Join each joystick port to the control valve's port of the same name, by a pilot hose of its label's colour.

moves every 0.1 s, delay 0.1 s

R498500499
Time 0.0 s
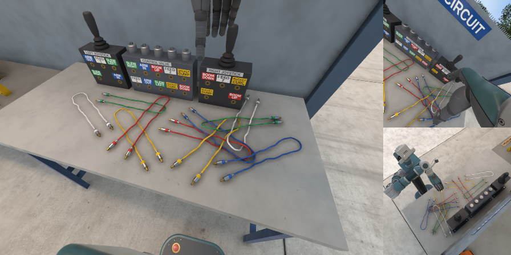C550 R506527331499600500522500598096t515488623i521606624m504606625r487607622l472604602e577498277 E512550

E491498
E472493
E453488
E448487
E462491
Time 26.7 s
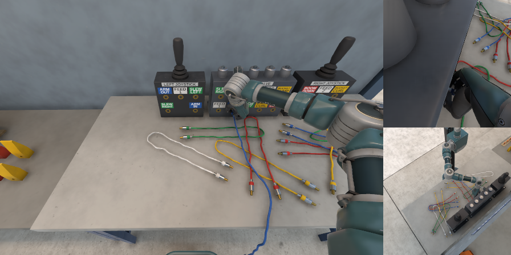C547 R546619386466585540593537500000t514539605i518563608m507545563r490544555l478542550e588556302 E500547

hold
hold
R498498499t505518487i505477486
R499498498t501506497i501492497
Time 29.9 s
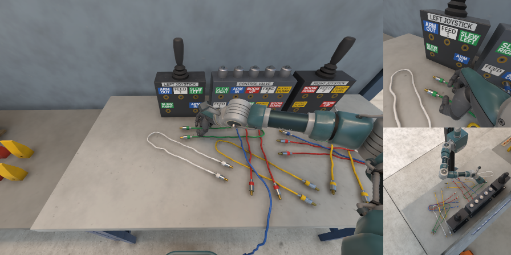C547 R504616356454588492487502599012t517528606i517567607m507543574r490540566l479539559e599556293 E500547

R484509498501501500500
R479516496501502500500
R479522495500503500500
R483523495
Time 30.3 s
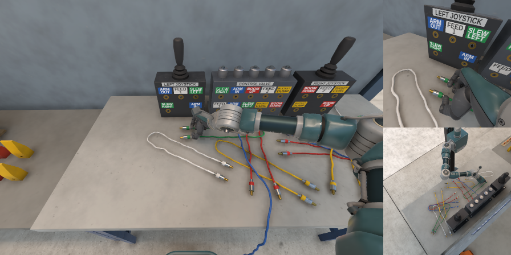C547 R498621355453588493489502599012t517528606i517567607m507543574r490540566l479539559e596559295 E500547

R489520496
R495514497501501500500
R498509498
R499505498
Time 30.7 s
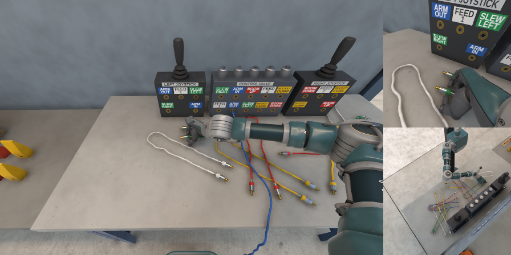C547 R494628354453588494491501600012t517528606i517567607m507543574r490540566l479539559e592565298 E500547

hold
hold
Rm499500502
R499501499t500502500i500498500
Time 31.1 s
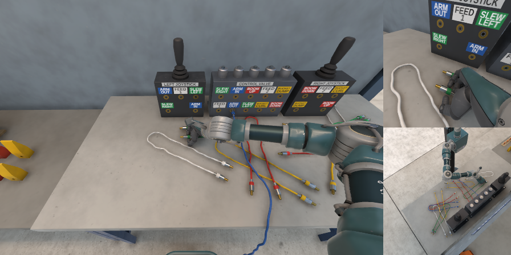C547 R494629354453588495491501600012t517528606i517566607m507543573r490540566l479539559e592566298 E500547

R498500499t500504500i500495500m500500501
R498499499
Rt500504500i500495500
Ri500495500
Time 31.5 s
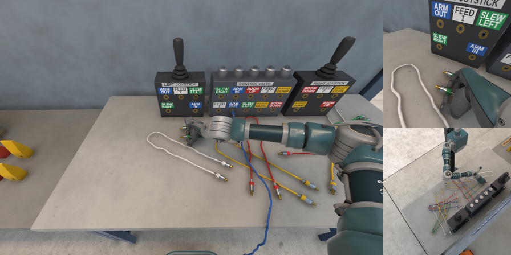C547 R494629354453588495491501600007t517531606i518562608m506543573r490540566l479539559e592566298 E500547

Ri500495500
Rt500498500i500499500
Rt502509495i502490494m500500499r500500498l500500499
Rt503521488i504481486m500500497r500500497l500500497
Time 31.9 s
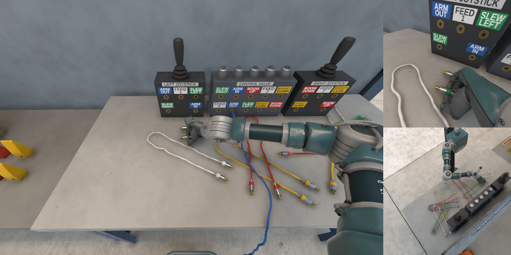C547 R494629354453588494491501600005t517531606i518560608m506543573r490540566l479539559e592566298 E500547

Rt504528482i506476480l501500497
Rt504526483i506477482m500500497r500500497
R499497499t503524485i505477484m500500497r500500497l501501497
R499494499t502520489i504480488m500500497
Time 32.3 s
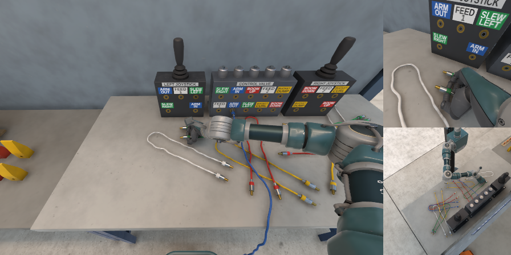C547 R494629354453588494491501600001t518535605i518558607m507543570r490540563l479539556e592566298 E500547

R498489500t501515492i503484491m500500497r500500497
R496484500t501512494i503486493m500500497r500500497l500500498
R492481500499505500500m500500497l500500498
R489481500497511500500m500500497r500501497l500500498
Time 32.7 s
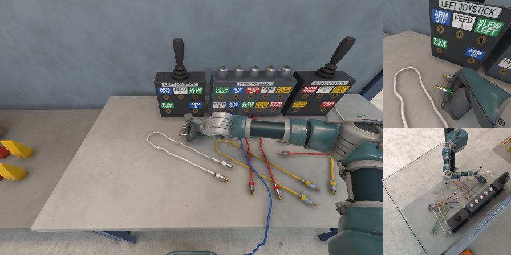C547 R493624354453588495491501600002t517534606i518559608m507543566r491540559l479540553e592564298 E500547

R488484501496518500500
R488488501495522500500e480497514
R487492501494526500500t502514492i503485491m500501499r499501499l500501499
R487494502494528501500
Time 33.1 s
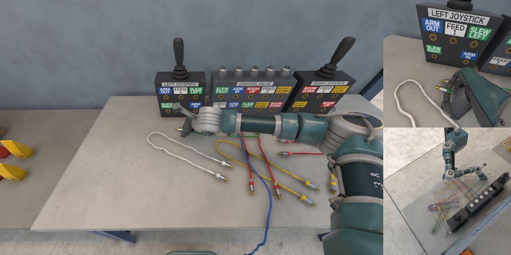C547 R489618355452588502518508598002t517534606i518559608m507543564r491541557l479540552e586563302 E500547

R487496502495529502500t503517490i504483488m500502499r499502499
R487497502495529502500i503483489l500501499
R486498502495529503500t502514492i502485491
R486499503495529504500t502515491i503484490
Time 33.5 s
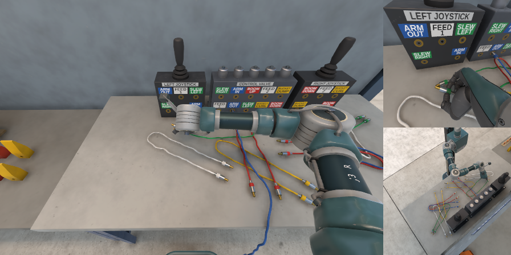C547 R484616357453587515556517581003t517534606i518558608m507545562r490542556l478541551e574564309 E500547

R487500504495530504500t502512493i503487492
R487500504496530504500r500501500
R486501505497529505500
R486501507497529506500
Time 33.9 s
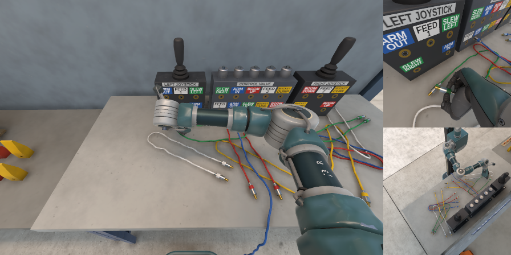C547 R479616360456585529583526549003t517534606i518558608m507545562r490543556l478542550e560567313 E500547

R486502510498529506500
R485504512498528506500e463500504
R485504516499524505500e466494503
R487503522500516503500t503514492i503485491e468494502
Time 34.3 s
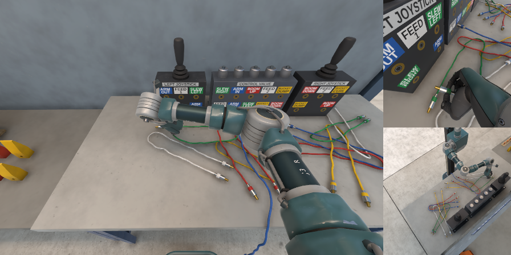C547 R473618365463583542593535511003t517534606i518558608m507545562r490543556l478542550e545570315 E500547

R490504522500509502500t503512493i503487492
R495503518t503514492i503485491
R498501510t503517490i504483489
Rt502513493i503486492
